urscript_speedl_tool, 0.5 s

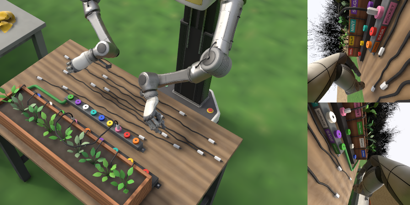R -396 1217 1241, -57 67 48, -68 -6 -73, 9, tips 16 33 134, 17 68 135, 7 47 80, -11 43 72. L 58 1255 892, 61 66 -43, 49 11 87, 9, tips 16 -33 134, 17 -68 135, 7 -47 80, -11 -44 71. Base. Camera 1340, 1 77 64, 100 -2 0

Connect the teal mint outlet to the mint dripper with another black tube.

speedl(in_tool([0.027, -0.011, 0.113, -0.05, -0.48, -0.24]), a=5) # right
rq_move(233) # right
set_thumb([0.000, 0.000, 0.000]) # right
set_index([0.000, 0.000, 0.000]) # right
set_middle([0.000, 0.000, 0.000]) # right
set_ring([0.000, 0.000, 0.000]) # right
speedl(in_tool([-0.008, 0.008, 0.064, 0.06, -0.45, 0.35]), a=5) # left
rq_move(232) # left
set_thumb([0.000, 0.000, 0.000]) # left
set_index([0.000, 0.000, 0.000]) # left
set_middle([0.000, 0.000, 0.000]) # left
set_ring([0.000, 0.000, 0.000]) # left
set_base([0.000, 0.000, 0.000])
